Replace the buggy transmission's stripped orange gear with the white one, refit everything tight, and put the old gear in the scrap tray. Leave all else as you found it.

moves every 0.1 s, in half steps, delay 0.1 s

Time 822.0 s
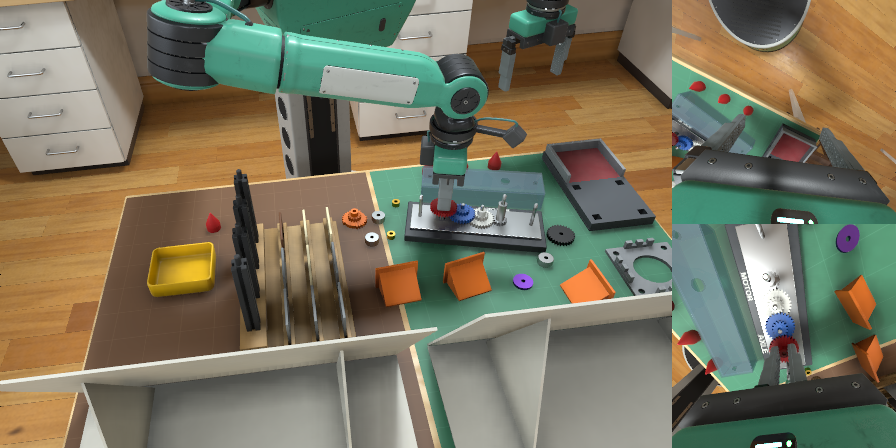C544 R540658422500600500483500402013e449582419 L586637481500600500590500543110e650594548

hold
hold
hold
R498500502500500500515
hold
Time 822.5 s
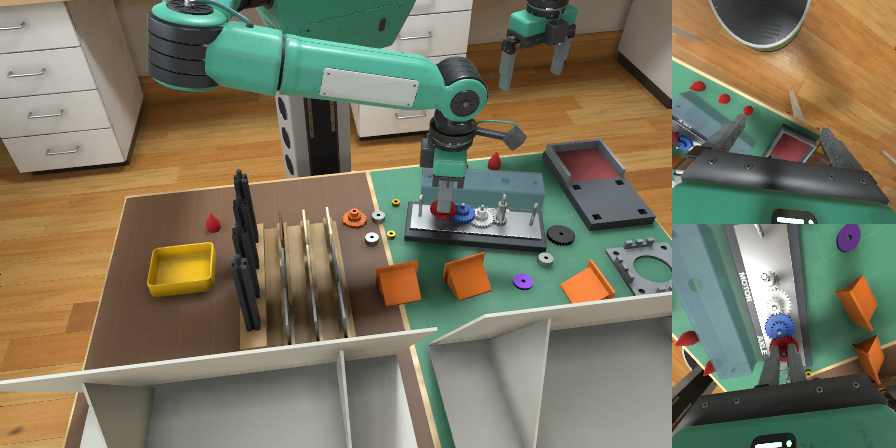C544 R540659422500600500483500402013e449582419 L586637481500600500590500543110e650594548

hold
hold
R498492502
R498482502
R492472506
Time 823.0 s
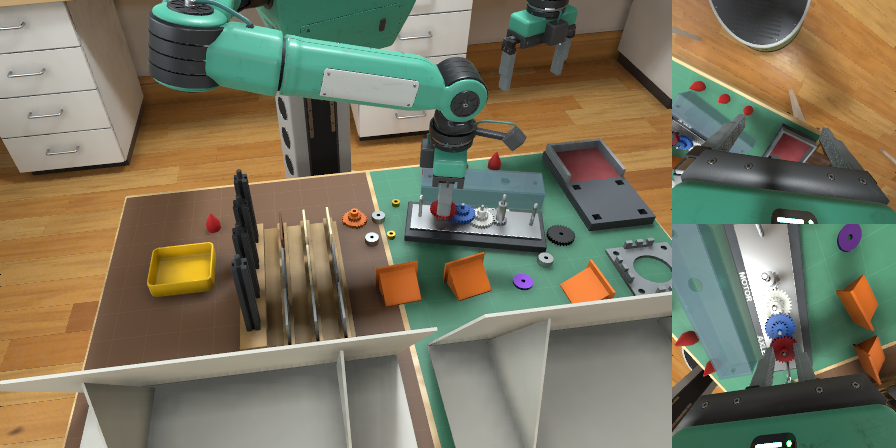C544 R540659422500600500483500401028e449582419 L586637481500600500590500543110e650594548

R478464516
R458468534
R438478552
R430504558
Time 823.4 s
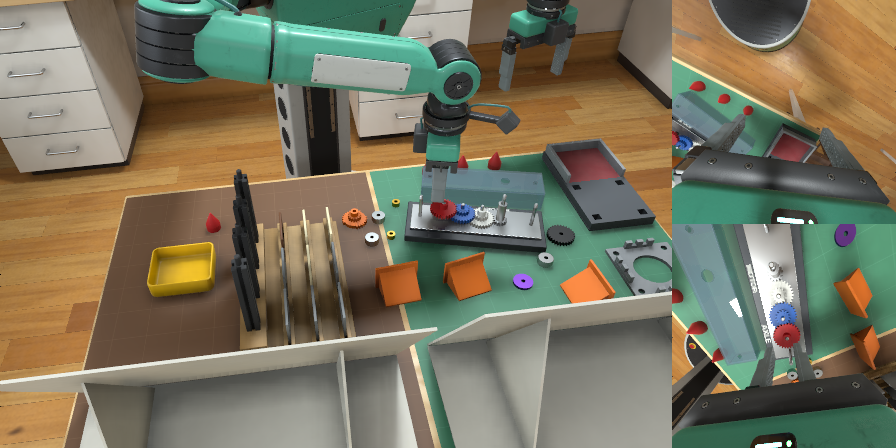C544 R536653425500600500483500402028e444579419 L586637481500600500590500543110e650594548

R436534552
R454558540
R472564524e492526496
R484554514
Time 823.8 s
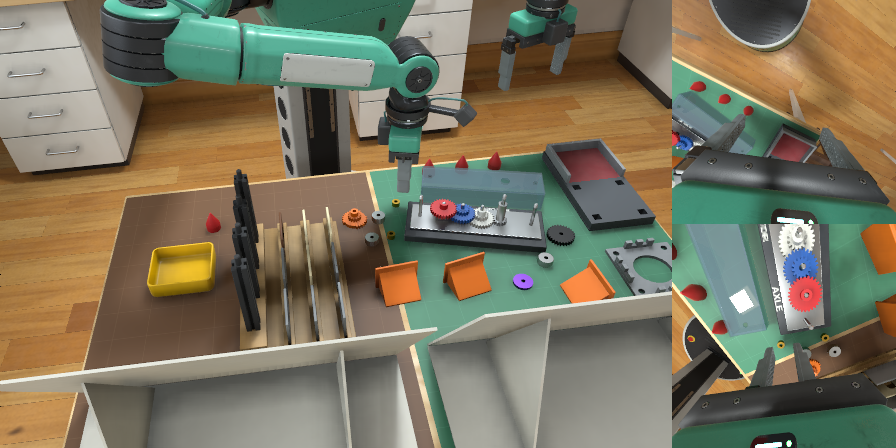C544 R524659435500600499483499402028e435581419 L586636481500600500590500543110e650594548

R492538508
R496520504
R498508502
hold
